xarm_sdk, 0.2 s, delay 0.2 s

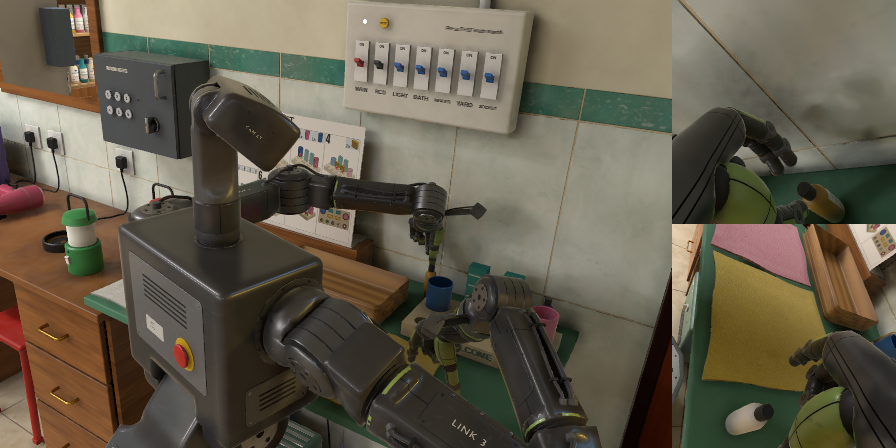R 286 -209 969, 0 0 -100, 26 96 0, 72, tips 15 -12 123, 15 105 123, 7 43 74, -10 40 66, -21 39 59. L 648 71 974, 15 4 -99, -76 -63 -14, 30, tips 15 -24 124, 24 -69 125, 7 -69 125, -10 -40 66, -22 -39 59. Base. Camera -384 -651 1559, 65 66 -39, 72 -69 4
right.set_servo_cartesian([285.8, -208.8, 969.5, 179.9, 0.0, 164.6])
right.set_gripper_position(635)
right.move_thumb(14.9, -12.3, 123.0)
right.move_index(14.8, 105.2, 123.4)
right.move_middle(6.6, 43.5, 73.9)
right.move_ring(-9.7, 40.4, 66.1)
right.move_little(-21.4, 39.3, 59.4)
left.set_servo_cartesian([647.6, 70.7, 973.8, -171.7, -3.9, -50.9])
left.set_gripper_position(268)
left.move_thumb(14.9, -23.9, 124.2)
left.move_index(23.8, -69.4, 125.2)
left.move_middle(6.5, -68.9, 125.1)
left.move_ring(-9.9, -40.1, 66.4)
left.move_little(-21.6, -39.0, 59.2)
base.move(0.0, 0.0, 0.0)

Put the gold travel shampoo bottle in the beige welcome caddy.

right.set_servo_cartesian([285.7, -208.8, 969.3, 179.9, 0.1, 164.6])
right.set_gripper_position(637)
right.move_thumb(15.0, -12.7, 123.1)
right.move_index(14.8, 105.3, 123.4)
right.move_middle(6.6, 43.5, 74.0)
right.move_ring(-9.7, 40.5, 66.2)
right.move_little(-21.2, 39.4, 59.3)
left.set_servo_cartesian([650.4, 70.9, 952.5, -171.9, -4.0, -50.5])
left.set_gripper_position(230)
left.move_thumb(15.1, -25.0, 124.2)
left.move_index(23.7, -68.1, 125.2)
left.move_middle(6.3, -68.5, 126.0)
left.move_ring(-9.9, -39.5, 66.0)
left.move_little(-21.3, -39.0, 58.9)
base.move(0.1, 0.0, 0.0)
